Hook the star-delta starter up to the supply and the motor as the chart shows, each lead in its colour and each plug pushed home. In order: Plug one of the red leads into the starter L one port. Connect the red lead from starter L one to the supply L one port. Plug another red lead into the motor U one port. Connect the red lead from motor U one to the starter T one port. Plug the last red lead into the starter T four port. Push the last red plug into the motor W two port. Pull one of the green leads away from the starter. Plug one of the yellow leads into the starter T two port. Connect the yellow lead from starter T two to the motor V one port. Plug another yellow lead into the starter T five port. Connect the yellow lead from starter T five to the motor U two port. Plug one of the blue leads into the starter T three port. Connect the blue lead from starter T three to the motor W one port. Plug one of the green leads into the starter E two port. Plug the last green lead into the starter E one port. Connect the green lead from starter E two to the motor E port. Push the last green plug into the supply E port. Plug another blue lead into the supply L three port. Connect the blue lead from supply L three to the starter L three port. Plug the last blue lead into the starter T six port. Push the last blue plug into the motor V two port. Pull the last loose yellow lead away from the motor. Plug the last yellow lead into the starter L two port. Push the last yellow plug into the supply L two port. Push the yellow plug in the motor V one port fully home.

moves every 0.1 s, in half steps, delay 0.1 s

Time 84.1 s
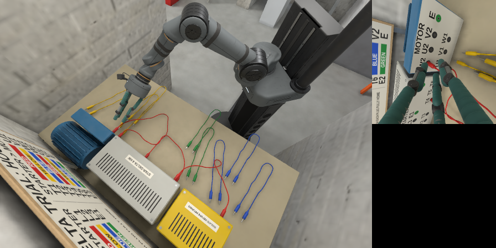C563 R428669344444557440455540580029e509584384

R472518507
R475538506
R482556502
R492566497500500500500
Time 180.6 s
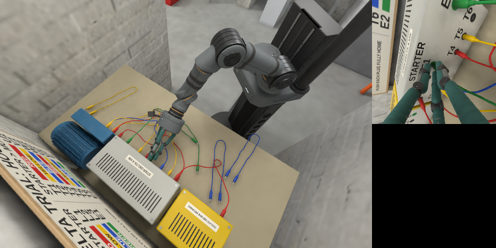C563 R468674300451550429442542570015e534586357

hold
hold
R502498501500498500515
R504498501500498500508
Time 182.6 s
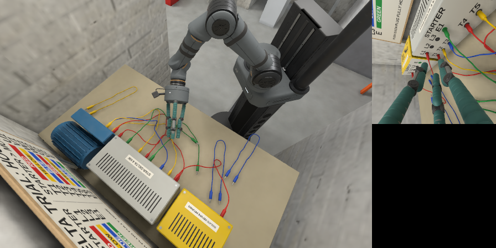C563 R492661320494548413414541529030e528576379

R545514536496462501500
R544520532497462501500
R538526530500464500500
R533532526504464501500
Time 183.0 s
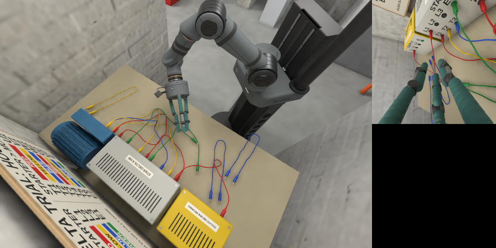C563 R503664328522546414409541499030e519583385

R530538523508464503500
R527542520509466503500
R525548519509466503500
R521552518509466505500
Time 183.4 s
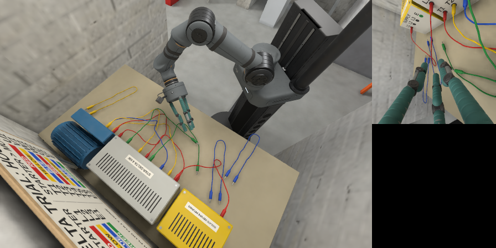C563 R508672333540551424411541480030e514588383

R520552515507466504500
R519550513508470503500
R513542511508476503500
R510532508505482504500
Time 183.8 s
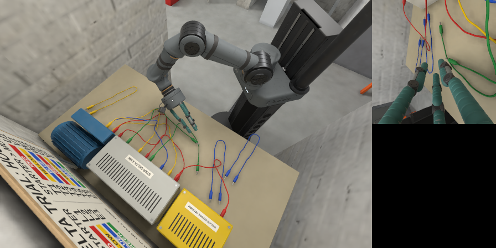C563 R513683337557555439418540460030e508596379

R507518504503488503500
R504508501
hold
hold
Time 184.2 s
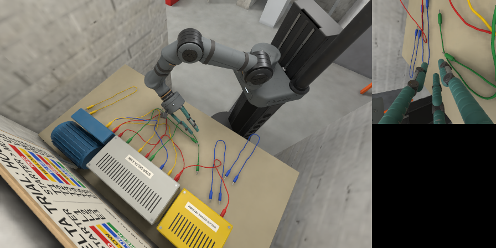C563 R515688338561558446421540453030e506600376

hold
R496508492500498500494
R492518480500496500500
R489528471502492501500
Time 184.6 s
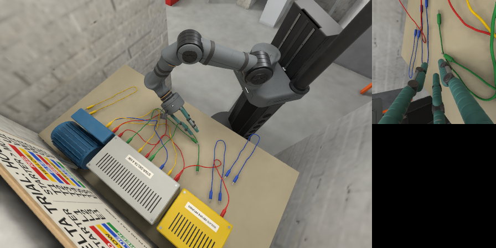C563 R514689336562558447422540452030e506600375

R488536466502492501504
R494538473
R501538484499498502500
R505532491499500502500
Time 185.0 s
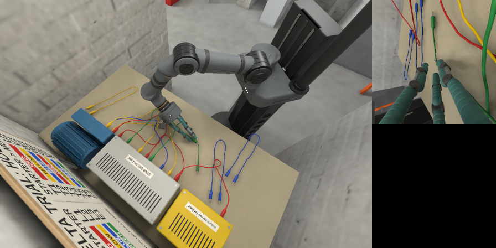C563 R513698330565558450424541448024e502610369

R504524495
R503514497
R501508498
R501508496500500500476
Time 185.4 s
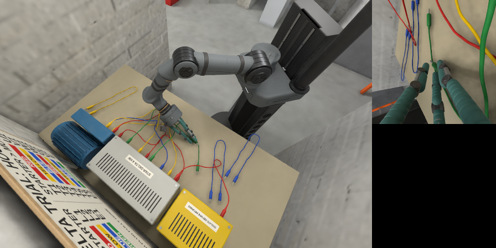C563 R513700330565558450424540449023e502612369

hold
hold
hold
hold
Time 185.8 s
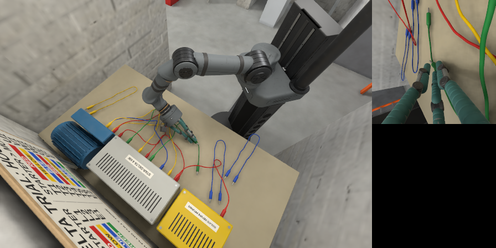C563 R513701330565558451425541448016e502612369

hold
hold
hold
hold
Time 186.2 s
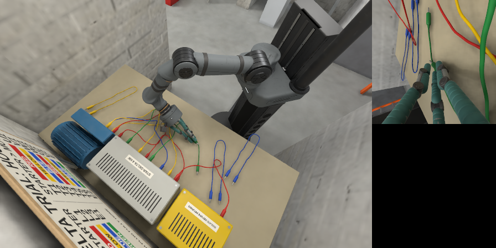C563 R513701330565558451425541448015e502612369

hold
hold
hold
hold
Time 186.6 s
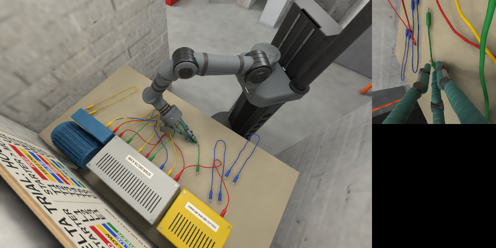C563 R513701330565558451425541448015e502612369

R485496507e502504507
R472486520
R464470532
R462458538
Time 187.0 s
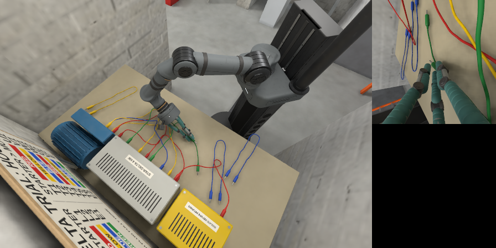C563 R508698333565558451424540449015e501612372

R468458531
R478464520
R489480509500500500500
R497494503
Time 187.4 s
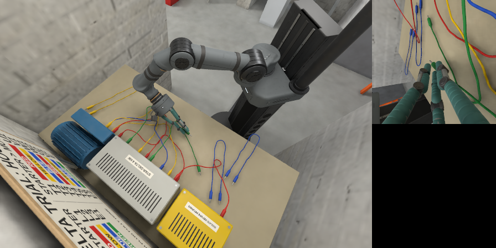C563 R503690338564558451424540449015e499607376

hold
hold
R494484500500506500500
R487464502500512500500
R480442504500518500500
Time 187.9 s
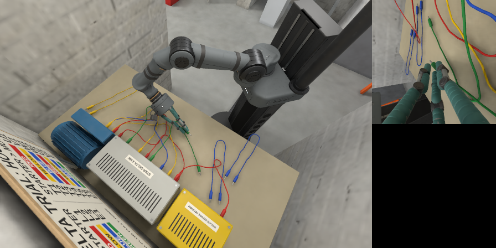C563 R502688338563558448423540451015e500604377

R473424504498524499500
R467412504498528499500
R460408505499532497500
R451416507499534497500
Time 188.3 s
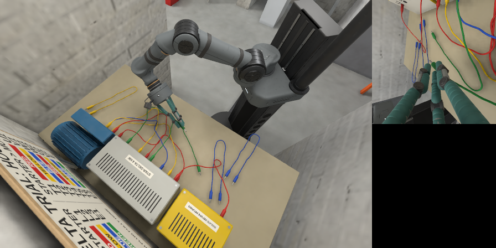C563 R496670339551559437414539467015e505589383

R441426512498534499500
R427440515498536499500
R416458518498536499500
R404476522498534499500
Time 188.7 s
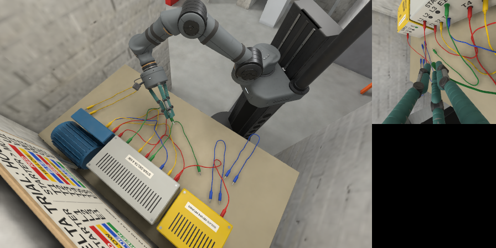C563 R482655342533559426409540491015e507582390

R397488524498534499500
R396496526497534501500e477524530
R394500527499534502500e478528526
R394502527499536502500e476526528
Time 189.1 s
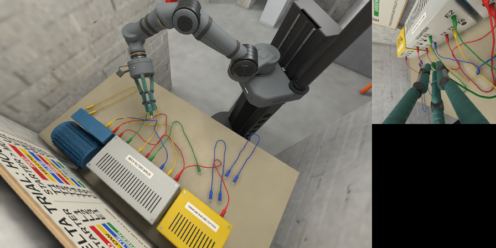C563 R462653347517557420409540510015e503585395

R394502527499536502500e477528524
R394502527500534500500
R394502525500534500500
R394504527501536503500
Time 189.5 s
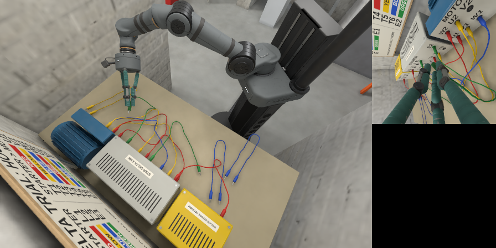C563 R436653353494557418416541535015e495594403

R395508528501536503500
R401524523499536502500
R411544520499536502500
R425564515501536503500
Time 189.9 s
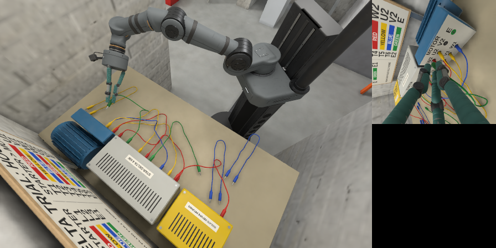C563 R415656359474557422427541555015e490602405

R442576508501534503500
R458566500501528503500
R467552497502520501500
R478534490502510501500
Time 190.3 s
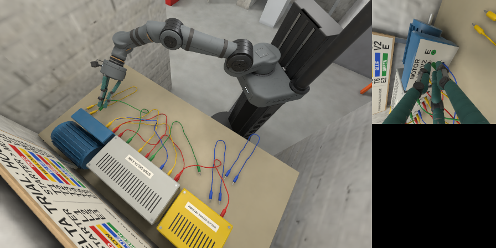C563 R404669360458556429440541568015e490609403

R484520486502504501500
R491510489
R498504495
hold
